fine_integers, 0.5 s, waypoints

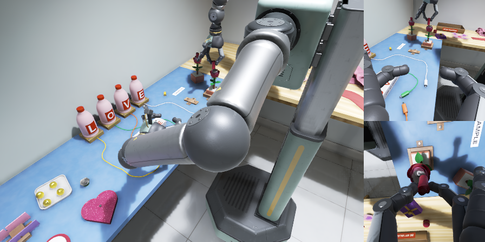R 393 -183 991, 0 -1 -100, 99 -10 0, 13, tips 0 -18 144, 23 85 143, 0 13 146, -23 88 141. L 349 321 993, 14 -98 -14, -99 -14 0, 46, tips 0 33 129, 23 -96 135, 0 -31 131, -23 -103 129. Base. Camera -28 800 1492, 42 -63 -65, -85 -52 -4
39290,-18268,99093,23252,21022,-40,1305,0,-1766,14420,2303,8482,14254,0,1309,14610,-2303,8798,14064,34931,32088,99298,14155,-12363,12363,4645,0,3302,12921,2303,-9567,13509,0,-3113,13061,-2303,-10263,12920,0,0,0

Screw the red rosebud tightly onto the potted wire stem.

38837,-18233,98549,23307,21012,-24,0,0,-308,13854,2303,8474,14260,0,-998,13510,-2303,8789,14070,34997,31913,99322,14176,-12383,12339,4650,0,3321,12955,2303,-9965,13148,0,-3123,13052,-2303,-10264,12938,-2,-2,1
